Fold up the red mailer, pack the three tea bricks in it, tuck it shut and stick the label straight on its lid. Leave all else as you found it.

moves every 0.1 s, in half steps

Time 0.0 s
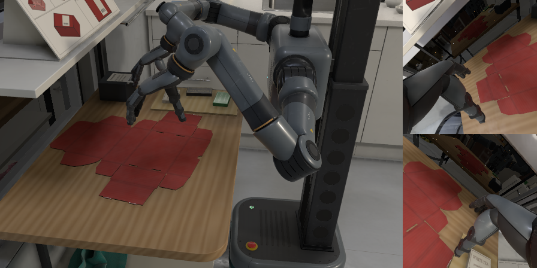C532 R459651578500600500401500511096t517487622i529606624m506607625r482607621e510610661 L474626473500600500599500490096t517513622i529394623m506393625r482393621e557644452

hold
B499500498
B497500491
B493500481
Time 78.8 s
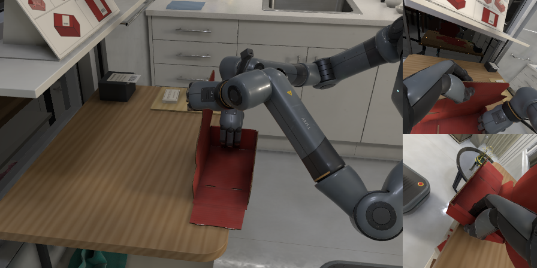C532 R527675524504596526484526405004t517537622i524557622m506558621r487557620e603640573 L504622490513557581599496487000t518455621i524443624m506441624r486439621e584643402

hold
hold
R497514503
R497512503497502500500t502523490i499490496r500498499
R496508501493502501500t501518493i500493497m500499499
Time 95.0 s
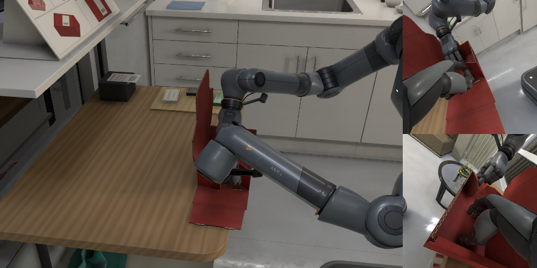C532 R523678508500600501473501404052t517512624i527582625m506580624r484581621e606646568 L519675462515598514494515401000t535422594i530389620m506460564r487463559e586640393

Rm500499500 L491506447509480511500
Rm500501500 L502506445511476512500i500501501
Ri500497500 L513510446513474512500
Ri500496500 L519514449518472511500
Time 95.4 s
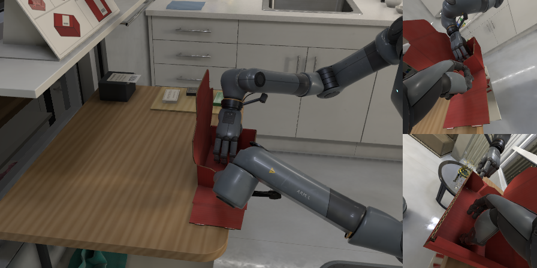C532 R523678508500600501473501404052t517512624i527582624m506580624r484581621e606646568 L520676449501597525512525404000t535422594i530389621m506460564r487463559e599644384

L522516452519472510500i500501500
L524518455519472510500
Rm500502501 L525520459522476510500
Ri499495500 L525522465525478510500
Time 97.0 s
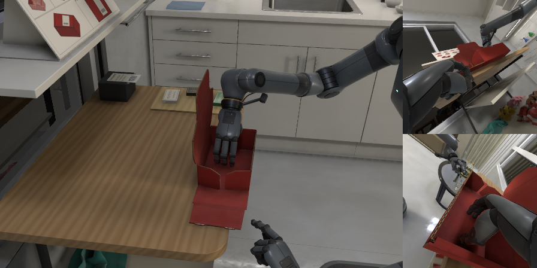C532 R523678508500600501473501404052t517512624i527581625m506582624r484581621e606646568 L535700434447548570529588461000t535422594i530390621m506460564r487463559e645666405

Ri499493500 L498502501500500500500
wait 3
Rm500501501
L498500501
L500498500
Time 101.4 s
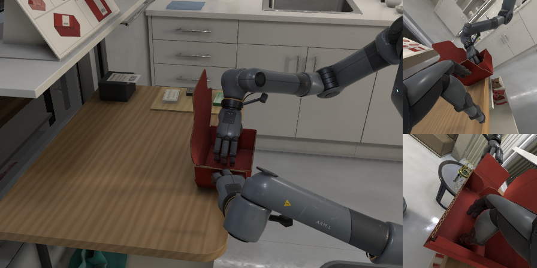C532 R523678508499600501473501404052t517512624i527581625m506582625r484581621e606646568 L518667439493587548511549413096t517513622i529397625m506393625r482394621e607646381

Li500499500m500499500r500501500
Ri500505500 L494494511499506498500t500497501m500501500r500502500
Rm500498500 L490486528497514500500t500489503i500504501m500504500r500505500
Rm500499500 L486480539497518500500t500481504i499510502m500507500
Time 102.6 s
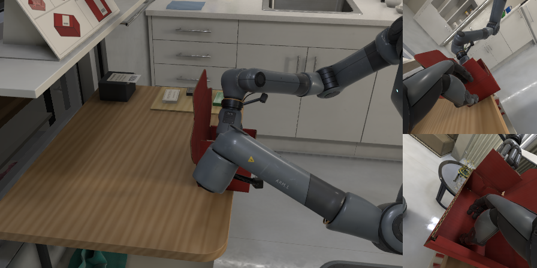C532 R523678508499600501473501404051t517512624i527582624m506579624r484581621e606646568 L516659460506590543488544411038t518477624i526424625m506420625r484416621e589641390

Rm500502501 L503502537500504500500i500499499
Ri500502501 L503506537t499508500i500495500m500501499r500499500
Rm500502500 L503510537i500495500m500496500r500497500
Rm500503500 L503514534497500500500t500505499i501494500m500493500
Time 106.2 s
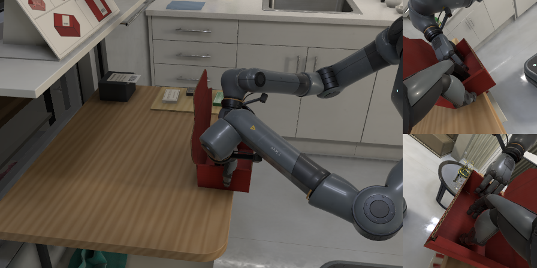C532 R523678508500600501473501404052t517512624i527581625m506581625r484581621e606646568 L518675473500600505485505401020t516468622i525432624m506431624r485428621e582639398

L495500491523500496500t502487497i499510498m500505499
L495500491527500495500t502487496i499511497m500506499r500503499
L495498488530500495500t502486496i499513497r500503499
L495498488533500495500t502485495i499514496m500508498
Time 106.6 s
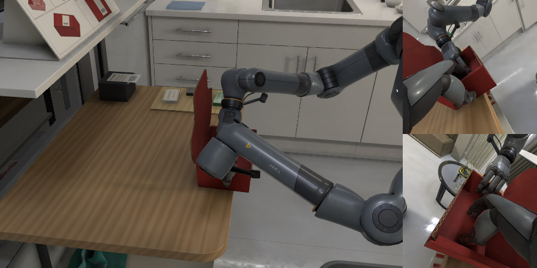C532 R523678508500600501473501404052t517512624i527582625m506581624r484581621e606646568 L517674472504596527485528405017t517466622i525432625m506431625r485430620e586642397

L495496488534500494500t502484495i499515496m500509497
L495496491527498495500t502483494i499516495m500509497
Ri500498500 Lt502482494i499516495m500510497
Ri500497500 L496496498494500502500t502481493i499517495
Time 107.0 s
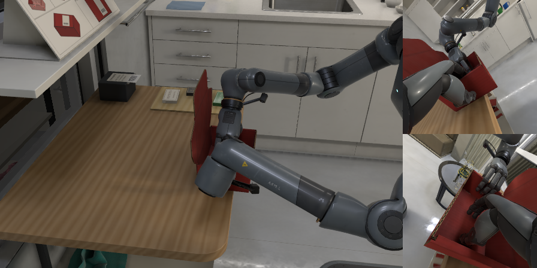C532 R523678508500600501473501404053t517512624i527582625m506582624r484581621e606646568 L517674472506591541486541410016t516466622i525433625m506432625r485430621e589645397

L497498503477500504500
L498502504464500505500t503479492i499518494m500510496r500503499
L498504504461500505500
L497508503460500506500t504476490r500502500
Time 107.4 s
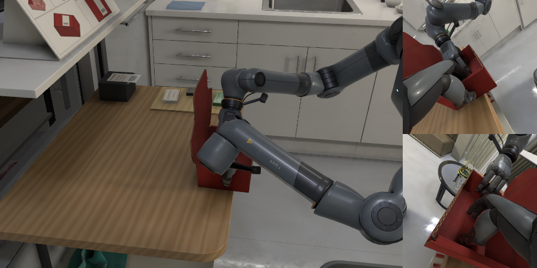C532 R523678508500600501473501404052t517512624i527582625m506581624r484581621e606646568 L518674473503598518485518403016t516467622i525435624m506434624r486432620e585641397

L497512503460500506500
Ri500496500 L497516503460500506500t504474489
Rm500500501 L497520500459500504500r500502500
R501512504 L497524500457500506500
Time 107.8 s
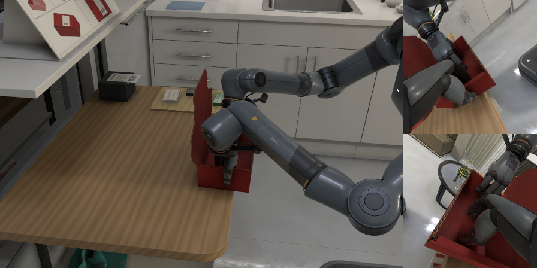C532 R523678508500600501473501404052t517512624i527582625m506582625r484581621e606646568 L518674474498600491485491402017t516469623i525437623m506434623r486434620e580636399

R501504504 L497526497457500506500
R500500503 L496526493466500503500t504471487r500502500
Ri500501500 L496526490
Ri500502500 L498522491490498501500
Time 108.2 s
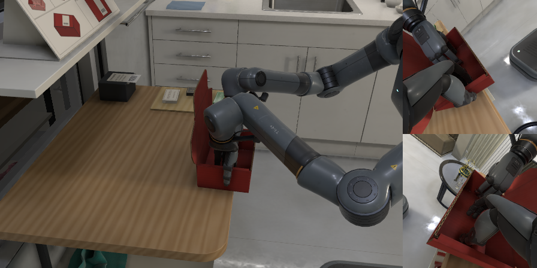C532 R524678509500600503473503404051t517512624i526579625m506582625r484581621e606646568 L517675473496597475485475404013t516468623i525440622m506437622r486436620e576634402

Ri500502500m500499500 Lr500502500
hold
Ri500501500 Lt504475490i499510497m500503500r500502500
R498502504
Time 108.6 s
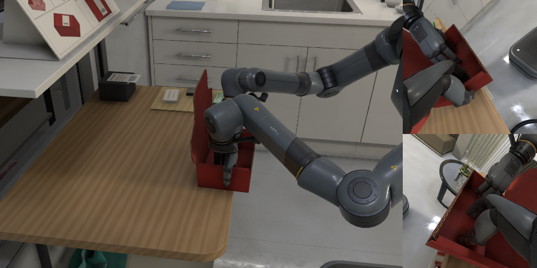C532 R524678508501600503473503404051t517512624i527580625m506581625r484581621e605645568 L517675472496596474486473405005t516463621i525442622m506440622r486438620e576634402

L500512503502502499500t504478491i499511496m500504499r500502500
Rm500500499 L498510501516502497500
L499508498529500493500r500502500
L499506496532500494500t504476490i499513496m500505498r500502499
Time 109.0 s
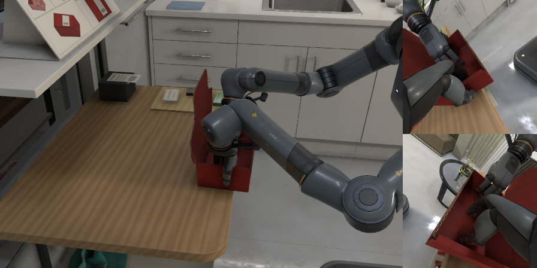C532 R523678509501600503473503404051t517512624i527581625m506581624r484581621e605645568 L517675473498599488485488402004t516462621i525442622m506440622r486439620e578635400

L499502496533500495500
L499500496536500495500e524514479
L499498493536500495500t504478491i499515494m500507497r500503499
R500502497 L498496491536500495500
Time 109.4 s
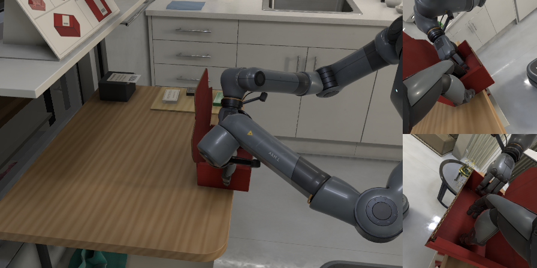C532 R523678509501600503473503404052t517512624i527581625m506581624r484581621e606645568 L517675472502599511485511402003t516460621i525441624m506439623r486438620e583639396

L498496491534500494500t504480491i499517493m500508496
Ri500501500m500500501 L499494493534500494500
L498494494531498496500
L497496497517498498500t503482492m500509495r500505498
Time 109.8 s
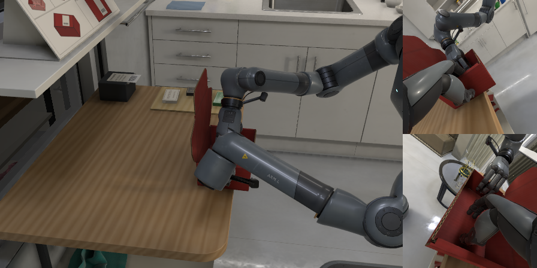C532 R523678509501600503473503404052t517512624i527581625m506582625r484581621e605645568 L517674472506593536486536408004t516460621i525440624m506439623r486437621e587643396

R501504502 L500496500503500500500
L501498504486500502500
L501500507473500505500
L501502507468500506500
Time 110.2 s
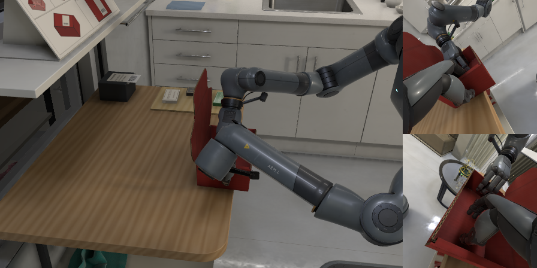C532 R523678509501600503473503404052t517512624i527581625m506581625r484581621e605645568 L517674472504597525485526404004t516460621i525441624m506439623r486438620e586641396

L502504506467500505500
L502504506467500505500
L502506506466500506500
L502510506464500505500t504480492m500507497r500502500
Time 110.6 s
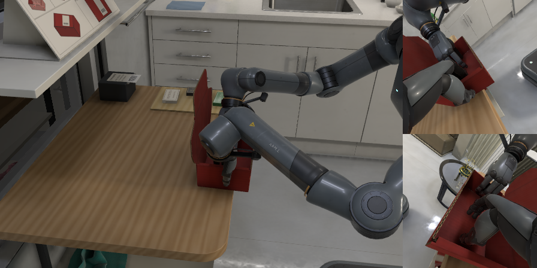C532 R523678509501600503473503404052t517512624i527581625m506581625r484581621e605645568 L517675473499600497485497401004t516462621i525442623m506441622r486440620e581637397

L501512504464500505500
Rm500500499 L501516504464500505500
L501518502469500504500t504477491i499514494
L502516499483500502500
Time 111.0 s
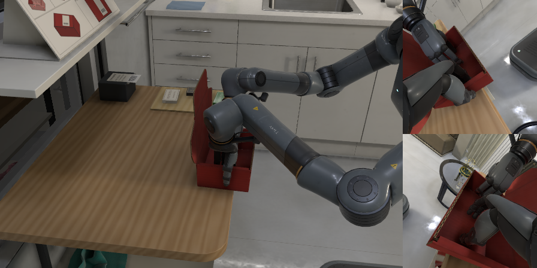C532 R524678509501600503473503404052t517512624i527581625m506581624r484581621e606645568 L517675473496597475485475404004t516464622i524444622m506442621r486441620e576633402

hold
Ri500499500m500500501 Lt504475489i499512495m500504499r500502500
hold
L499516496 B502500500
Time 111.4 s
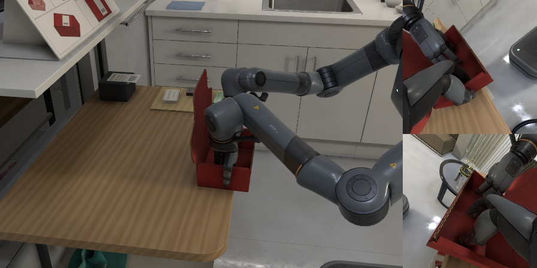C532 R524678509501600503473503404052t517512624i527581625m506581625r484581621e606645568 L517675473495596474486473405004t516464623i524444622m506442621r486441620e575632402

B511500500
B525500500
B539500500
Lr500503499 B550500500
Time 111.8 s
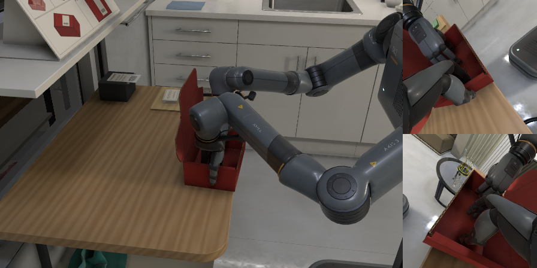C532 R512678510500600503473503404052t517512624i527581625m506581625r484581621e596645569 L505675475495596474485473405004t516464623i524444622m506442622r486441620e566633403

B555500500
B554500500
B549500499
B538500499
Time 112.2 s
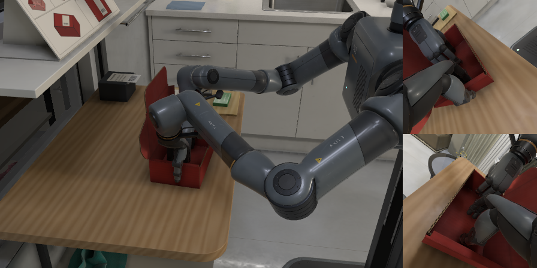C532 R489678513501600503473503404052t517512624i527581625m506581625r484581621e573645572 L482675478495596474485473405004t516464623i524444622m506442621r486441620e543632406

B524500500
Rm500501500 Lt504473487i499510496m500503499 B510500500
hold
hold
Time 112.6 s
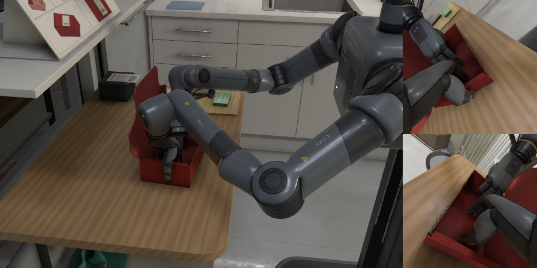C532 R485678514501600503473503404052t517512624i527581625m506581625r484581621e566645573 L478675478495596474485473405004t516464622i524444622m506441622r486441620e536632407

hold
hold
L498502501504500499500
L498500501507502499500t505476490i499509497m500503500
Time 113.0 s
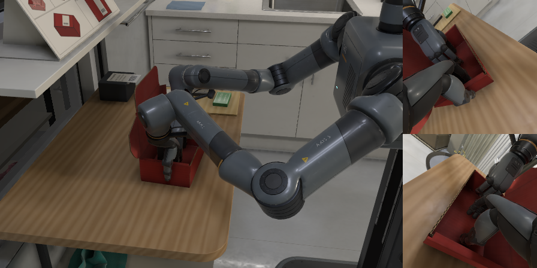C532 R484678514501600503473503404052t517512624i527580625m506581624r484581621e567645573 L478675479495597476485475404004t516463622i524443622m506441622r486441620e537633407

L498502501509502498500t504481493i499507498m500502500r500502499
L501502502507502496500t503487496i500505499m500501500
L501500502507502496500t500496498i500502499r500501500
L500500503509502498500t499500499i500501499m500500499r500500501
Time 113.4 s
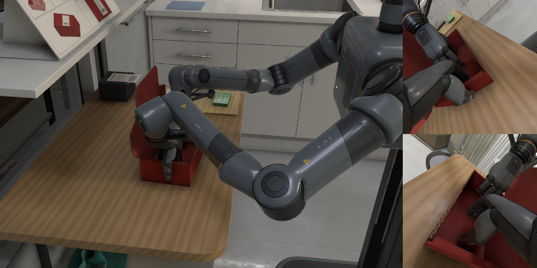C532 R484678514501600503473503404051t517512624i527580625m506581624r484581621e567645573 L478675479497598482483481403006t516465622i524442623m506441622r486441620e537633407

L500500503509502498500t499501500i500500499m500499500r500499500
L501500502509502498500i500499500m500498500r500498500
Ri500501500 L501500502t500501500i500498500m500497500r500497500
Lt500501499i500497500r500497500
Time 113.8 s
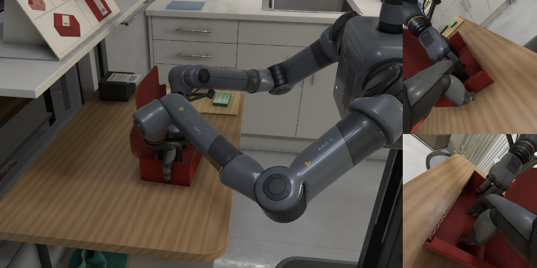C532 R484678514501600503473503404052t517512624i527581624m506581624r484581621e567645573 L478675480497599486482486403011t515467623i525441623m506439622r486438621e538634406

Lm500500499
Li500499500m500501500
Li500502500r500499500
Li500502500
hold
L502500499
hold
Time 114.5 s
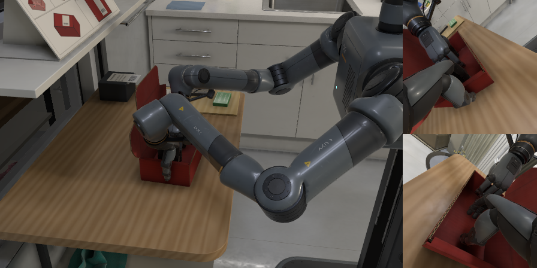C532 R484678514501600503473503404052t517512624i527581624m506581624r484581621e567645573 L478675480497599486481486403011t515468622i525441623m506439622r486436621e538634406

hold
L500500500
hold
R500504500 L500492500503500500500t501505501i500495501m500496501r500496500
R500510500 L500478500507500499500i501493502m500495502
R500514500 L502468499511500498500t501507502i501491502m500493502r500495500
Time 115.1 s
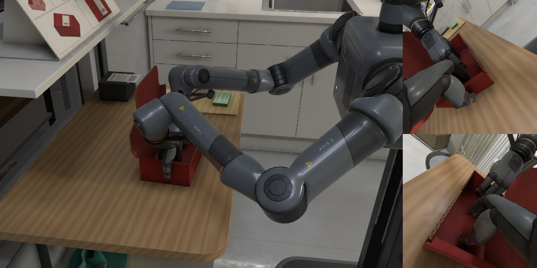C532 R484678514501600503473503404052t517512624i527581624m506581624r484581621e567645573 L478674480497599488482487403016t516470622i525438623m506437623r486434621e538634405

R501518502 L499466498511498498500m500494501
R501520502m500501501 L497468500509498498500t500506501i501494501m500494501r500495500
Ri500501501 L498468501507498496500t500504500i500496500
L500468503506498498500t500504500i500496500m500497501r500497500
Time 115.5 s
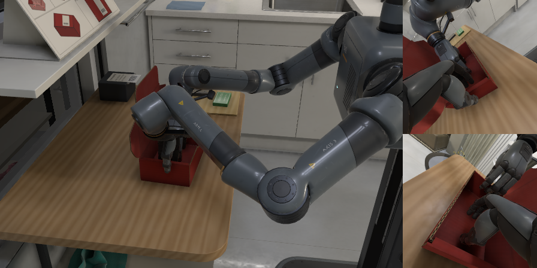C532 R484678514500600501473501404051t517512624i527580624m506580624r484581621e567646573 L479665480499600496483496402032t516477624i526429625m506429625r485428621e538633404

Rm500502501 L497470503504496499500t500504500i500497500m500497500r500497500
Rm500503501 L497470503504496499500i500497500m500497500r500497500
Ri500502501 L497470503504498499500t500504500i500496500m500496500r500496500
Ri500503501 L498474494505486496500m500497500
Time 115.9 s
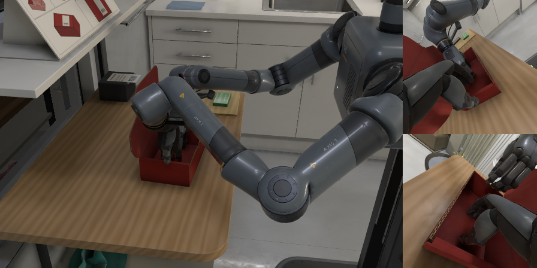C532 R484678514500600501473501404050t517512624i527580625m506580625r484581621e567646573 L479658481500600499485499401040t516481624i526425625m506425625r485424621e538632403

L497482479503464492500
Rm500503501 L495488464504450489500
R501522502i500503500 L496488459502446487500
Rm500503501 L493488458504446486500
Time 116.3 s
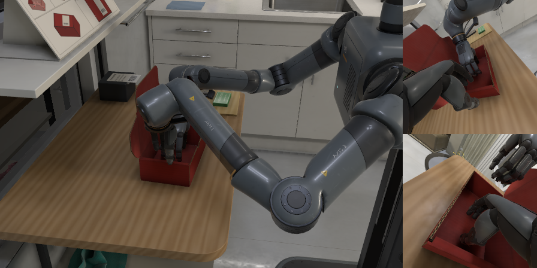C532 R484678514500600501473501404051t517512624i527580625m506580625r484581621e567646573 L479655475505600503513502401043t516483624i526423625m506423625r485423621e543633396

L491488460505446488500
Ri500504500m500504501 L487490458507446486500
L483490459511446485500
L477490459514446485500
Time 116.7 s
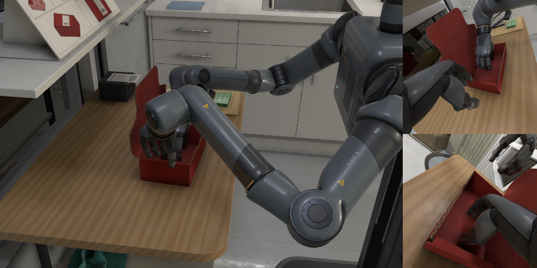C532 R484678514500600501473501404051t517512624i527580625m506580624r484581621e567646573 L477651466513599511552503414043t516483624i526423625m506423625r485423621e550635389

Ri500504501m500504501 L473492460514448485500
L468492461517450485500
Ri500505501m500505501 L467492462519450486500
L464492465522450486500
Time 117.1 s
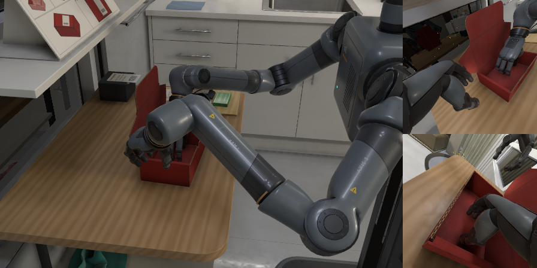C532 R484678514500600501473501404051t517512624i527580625m506581625r484581621e567646573 L471648458515594531584505446043t516483624i526423625m506423625r485423621e556637386

L460494466523452487500
L456496472526452488500
L456496477529452488500
L451496487532456491500
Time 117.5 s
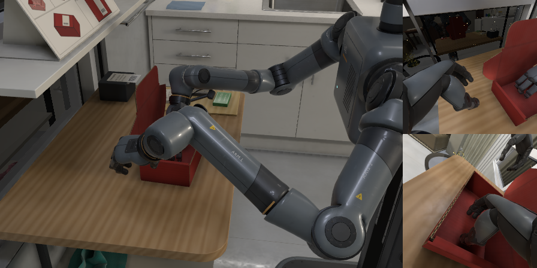C532 R484678514500600501473501404052t517512624i527580625m506582625r484581621e567646573 L463646452508584554598503480043t516483624i526423625m506423625r485423621e559642387

Rm500503501 L445496498534458494500
Ri500505500 L437498510539462495500
L430500527543466500500
L436500548544470504500
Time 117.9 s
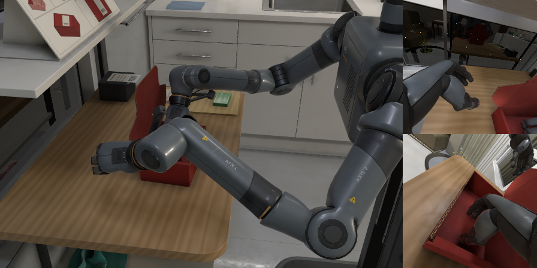C532 R484678514500600501473501404052t517512624i527580625m506582625r484581621e567646573 L449644455492565576600501510043t516483624i526423625m506423625r485423621e558648396

L456502574541476504500
Ri501506500m500503501 L479502569528484502500
L492502539513494502500
Rm500502501
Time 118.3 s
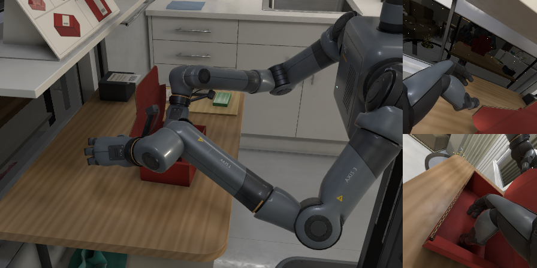C532 R484678514500600501473501404052t517512624i527581624m506582624r484581621e567646573 L443644467481547586598500522043t516483624i526423625m506423625r485423621e558654408

hold
hold
Rm500502501
R501520502
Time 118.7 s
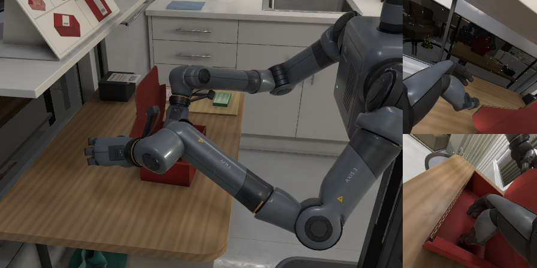C532 R484678514500600501473501404052t517512624i527581624m506582624r484581621e567646573 L443644467481547586598500522043t516483624i526423625m506423625r485423621e558654408

L493506501
Rm500501501
Ri501506501 L494504500
hold
hold
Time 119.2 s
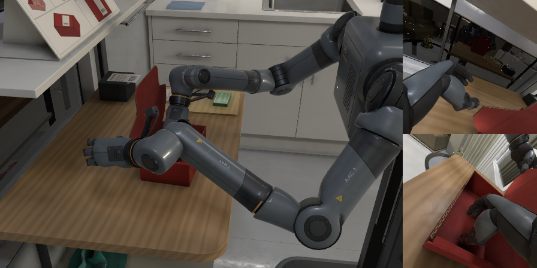C532 R484678514500600501473501404052t517512624i527581625m506582624r484581621e567646573 L443644467481547586598500521043t516483624i526423625m506423625r485423621e558654408

L510502520506500500500
L525504537510500502500
L539506527508502501500
Ri501507501 L549502510503504500500
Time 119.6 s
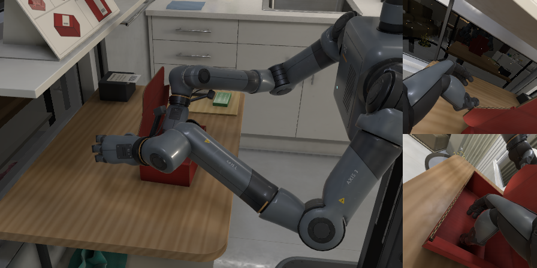C532 R484678514500600501473501404052t517512624i527580625m506582624r484581621e567646573 L447644472481543588598500521043t516483624i526423625m506423625r485423621e562657410

Rm500500502 L552502510500512500500t501501500
L550504523500520500500t501500500i500502500m500501500r500502500
Rm500500501 L539504538502522499500
L528502547502522499500t501498500i500503500m500503500r500502500
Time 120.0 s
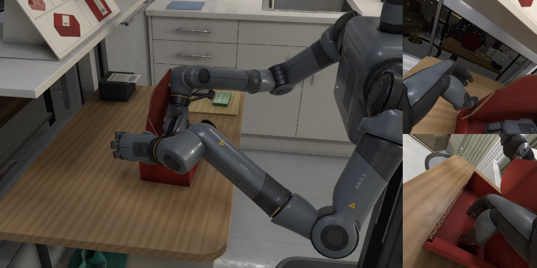C532 R484678514500600501473501404051t517512624i527580625m506581625r484581621e567646573 L459645476491542590600500509037t516478623i526425625m506424625r485424621e567658406

Ri501508500 L518502548500520500500t501499500m500501500r500503500
L510502545500516500500t502494499i500506499m500503499r500505500
R503522503 L503502540500512500500t502484496i499511497m500506498
Rm500501500 L499502533500512500500t502482495i499512497m500507498r500505500
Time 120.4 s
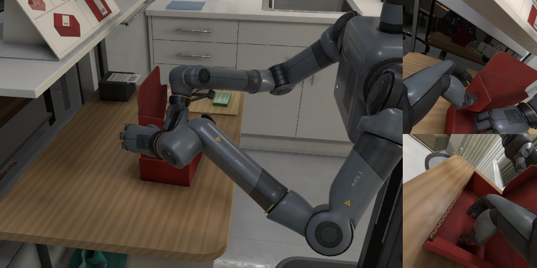C532 R484678514500600501473501404052t517512624i527581625m506581625r484581621e567646573 L463644485503542591600501497023t517470622i526431624m506428624r485429621e564657407

R501522502i501507499 L496502525499510498500t503479493i499513497m500508498r500504500
L494502521500508497500t502489497i499508499m500504500
L493502519500506500500t502492498i499509498m500504500r500504500
R501520502m500500501 L493502517500506500500t501497499
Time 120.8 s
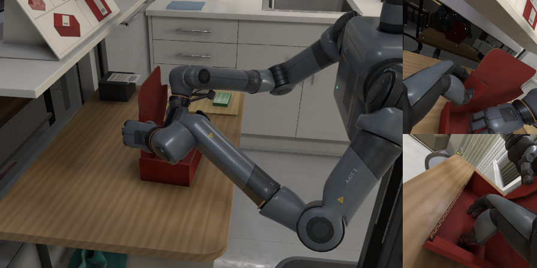C532 R484678514500600501473501404052t517512624i527582624m506582624r484581621e567646573 L462645490509542590600500490003t517457618i525439623m506435623r486433621e560655408

L493502517500506500500t501495498i499507497m500502499
L493502517500504500500t501491496i499509497m500502499
Lt502489496m500502499
Ri500506501 Lt502487495i499513496m500506499r500502500
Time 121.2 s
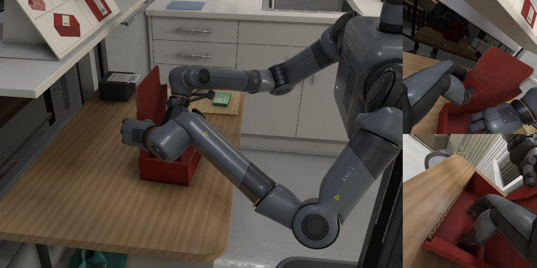C532 R484678514499600501473501404052t517512624i527582624m506580624r484581621e567646573 L461644492511542590599500487002t517456618i525439622m506437622r486435621e558655409

Lt502487495r500504500
Ri500505501 L499502508t502487495i499515496m500507499r500505500
Rm500502501 Lt503485494i499515495m500507498r500504499
L501504507t503484494r500505498
L501504504m500507498
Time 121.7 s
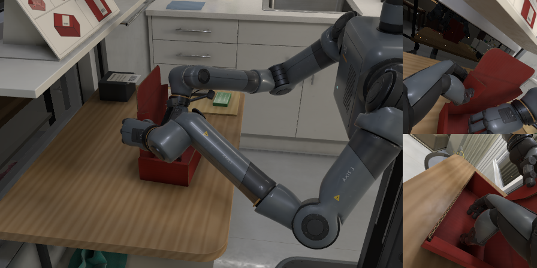C532 R484678514500600501473501404051t517512624i527581625m506580625r484581621e567646573 L461644491511542590599500488001t516457619i525441623m506439623r486437621e558655409

Rm500503501 L501504504t503485494i499513495m500506498r500504499
L501504502500498500500t502490496i499509497m500505498r500503499
L502504499t501496499i500503499m500501499r500501500
Rm500503501 L502504499499498498500t500500499i500500499m500500499r500500499
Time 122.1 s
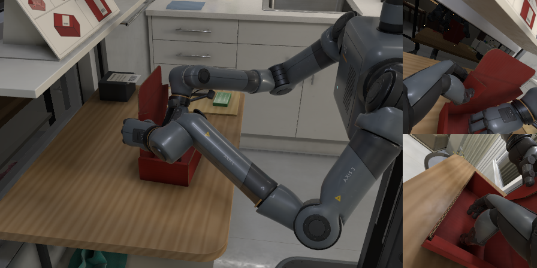C532 R484678514500600501473501404052t517512624i527582625m506581625r484581621e567646573 L462644491510542590599501488002t516458620i525440623m506438624r486436622e559655409

L500504497499498498500t500501500i500499500m500499500r500499500
Ri500504501 L500504494499496498500t500499500i500501500m500501500r500501500
L499504490500494500500t501500500i500500501m500500499r500501500
Ri500503500 L500504484502494499500t500502500i500498500m500498500r500498499
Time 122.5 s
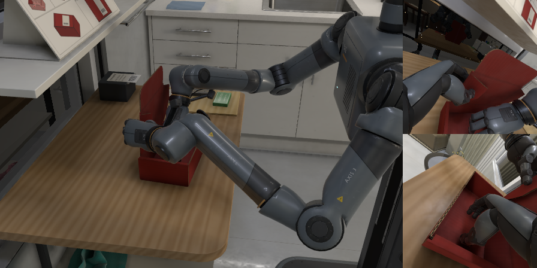C532 R484678514500600501473501404053t517512624i527583625m506582625r484581621e567646573 L463644490508542590600501491007t517460621i525438624m506436623r486434622e560656408

Ri500502500 L499502477502494499500t500513501i501490500m500491500r499492499
R503522497 L497502473499492498500t500510502i501494500m500496501r500498499
L497502473499490498500t500516502i501492500m500492500r499495499
R504522502i500502500 L495502470500488500500t501514501i500496500m500497500r500498500
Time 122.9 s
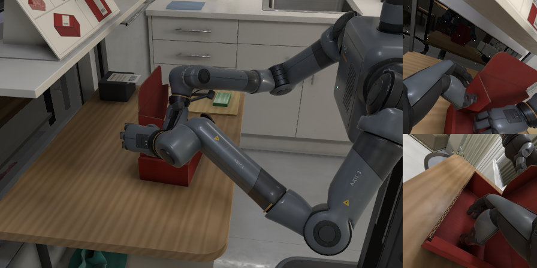C532 R484678514500600501473501404052t517512624i527581625m506580625r484581621e567646573 L462645484502542591600500498030t516475623i526429624m506428624r485428621e564657407

Rm500503500 L492500448494484500500t501517501i501492501m500492500r499493500
L486498424489482499500t500507501i500495501m500496501
L476490409486492499500t500501500m500498500r500497500
L470484409483504499500t500497500
